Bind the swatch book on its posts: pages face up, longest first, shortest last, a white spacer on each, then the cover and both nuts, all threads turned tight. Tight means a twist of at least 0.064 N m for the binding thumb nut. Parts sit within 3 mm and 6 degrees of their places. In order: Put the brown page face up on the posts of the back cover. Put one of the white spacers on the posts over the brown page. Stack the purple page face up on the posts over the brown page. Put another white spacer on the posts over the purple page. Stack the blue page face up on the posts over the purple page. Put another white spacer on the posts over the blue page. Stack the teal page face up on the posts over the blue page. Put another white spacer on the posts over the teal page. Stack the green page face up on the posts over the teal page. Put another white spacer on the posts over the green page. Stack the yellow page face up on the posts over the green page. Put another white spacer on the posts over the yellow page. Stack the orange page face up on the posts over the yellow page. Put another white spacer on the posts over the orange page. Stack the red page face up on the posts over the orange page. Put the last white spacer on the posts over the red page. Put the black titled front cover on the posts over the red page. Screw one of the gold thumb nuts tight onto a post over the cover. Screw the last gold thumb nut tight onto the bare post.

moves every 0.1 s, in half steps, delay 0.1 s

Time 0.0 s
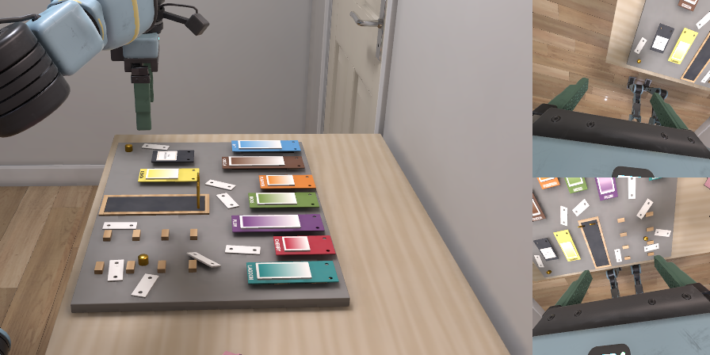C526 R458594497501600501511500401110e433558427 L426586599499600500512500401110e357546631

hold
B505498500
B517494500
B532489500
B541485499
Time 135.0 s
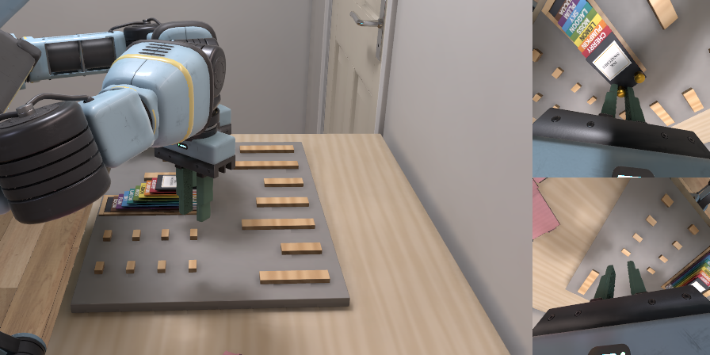C526 R478622469500600500419500559023e450568398 L474634519499600500585501553015e445593589

L501502502500512500500
hold
hold
L501502502500474500510
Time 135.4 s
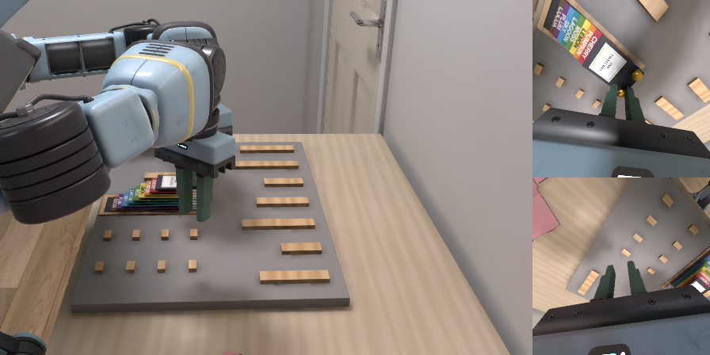C526 R478622469500600500419500559023e450568398 L474634519499600500586501551015e445594589

L500502500500446500507e498488504
L500502500500418500500e496470505
L500498500500396500500e497468502
L500498500500388500500
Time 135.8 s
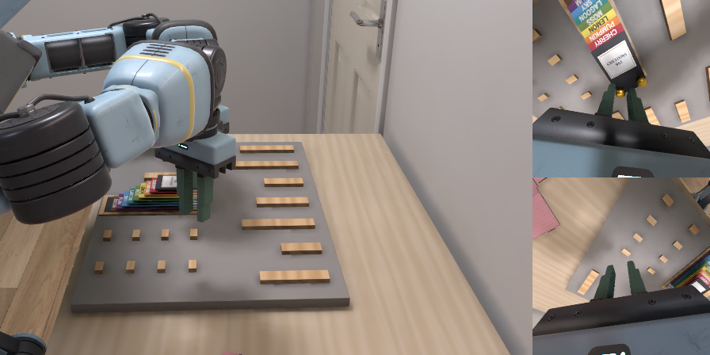C526 R478622469500600500419500559023e450568398 L474634519499600500545500589022e444589590

L502500499500388500500
L502500499500386500500e500492497
L499500498500386500500
L499498498500386500500
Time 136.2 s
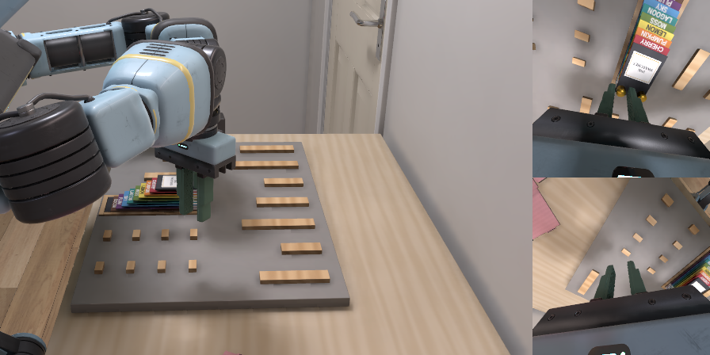C526 R478622469500600500419500559023e450568398 L474634519500600500462500593022e444588590

L500500500500384500500e498490501
L500500500500382500500
L500500500498382501500
L500500500498382501500e498490501
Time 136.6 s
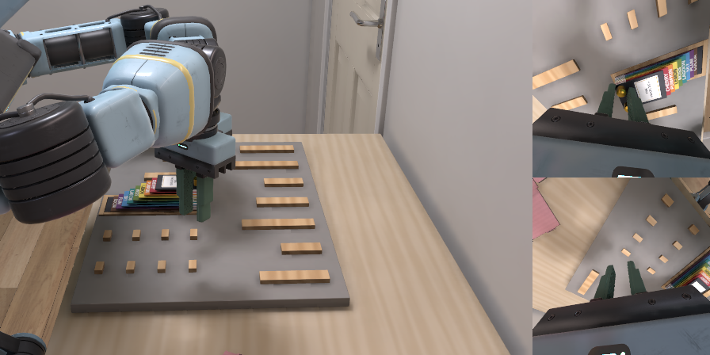C526 R478622469500600500419500559023e450568398 L474634519500600500404500530022e444587590

L500500500500380500500
L500498500500382500500
L500498500500382500500e499488498
L500500500498382501500
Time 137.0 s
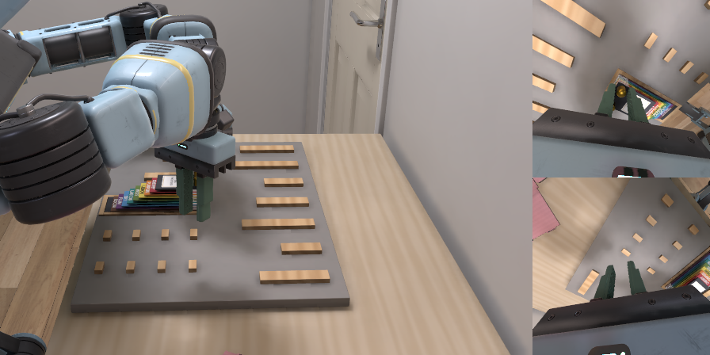C526 R478621469500600500419500559023e450568398 L474634519500600500424500435022e444584590

L500500500498380501500e499486498
L500502500500382500500
L502498499500382500500
L499500498498380501500e498486497
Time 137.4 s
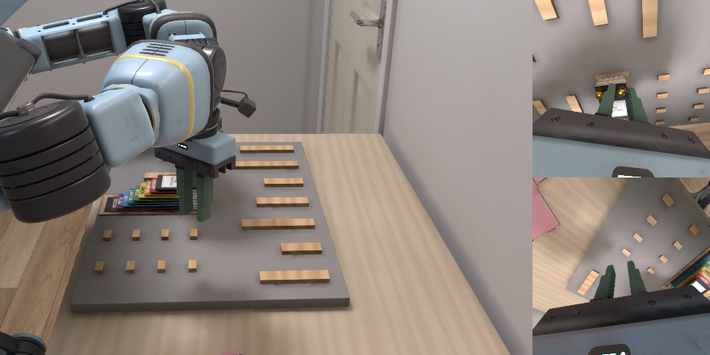C526 R478622469500600500419500559023e450568398 L474634519500600500492500400022e444582590

L500500500500380500500
L500498500500380500500
L500498500498382501500e497486500
L500500500498382501500
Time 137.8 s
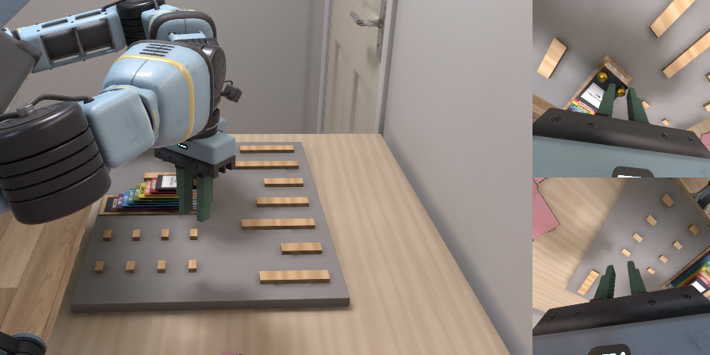C526 R478622469500600500419500559023e450568398 L474634519499600500580500440022e443579590

L500500500500382500488e498484497
L500502500500398500500
L500498500500424500500
L500500500500472500500
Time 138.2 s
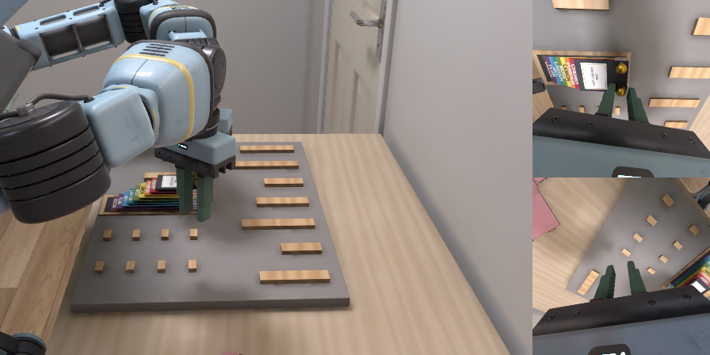C526 R478622469500600500419500559023e450568398 L474634519499600500600501499022e442576589

L500500500500526500500e498496501
L500502500500570500500
L503502500500600500500
L503502500500616500500
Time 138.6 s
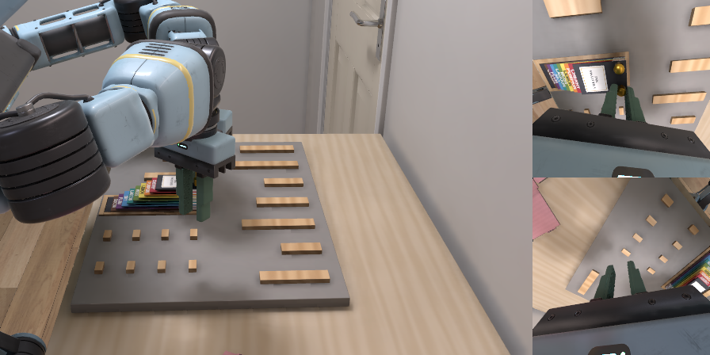C526 R478622469500600500419500559023e450568398 L474634519499600500590501456015e443578589

L503502500500618497494e501512504
L503502500500618497500
L503502500502620499500
L503504500500620500500e501512502
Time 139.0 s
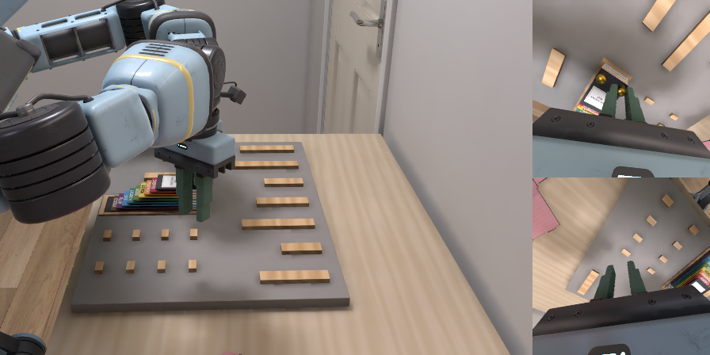C526 R478622469500600500419500559023e450568398 L474634519500600500522500403015e443581590

L503504500500618500500
L503504500500620500500
L502504499502620499500e503512498
L502504499502620499500
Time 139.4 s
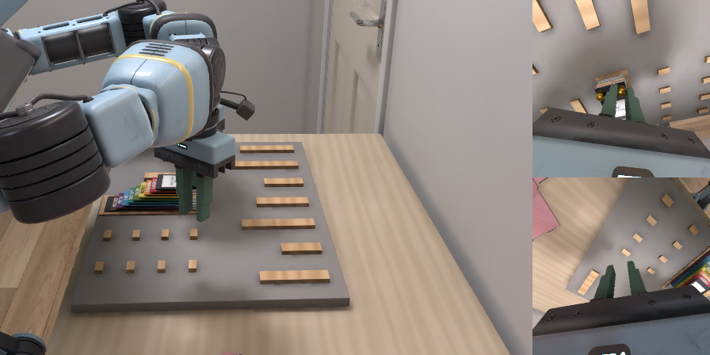C526 R478622469500600500419500559023e450568398 L474634519499600500438500422015e444583590

L502504499500618500500
L503504500500620500500e501512502
L503504500499618498500
L502504499499618498500e502508499
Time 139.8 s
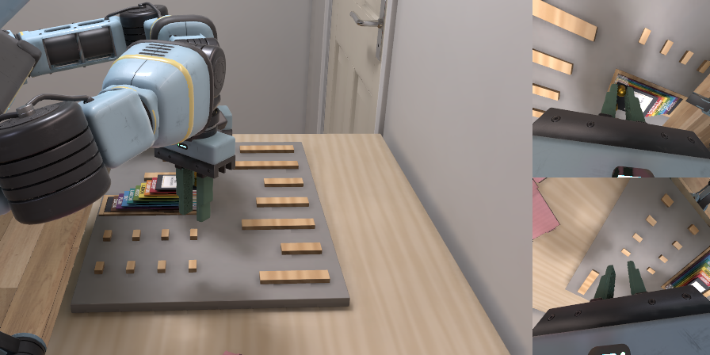C526 R478622469500600500419500559023e450568398 L474634519499600500401499510015e444586590

L502504499502618499500
L502504499502618499500e502506496
L502504499500620500500
L500504500500620500500
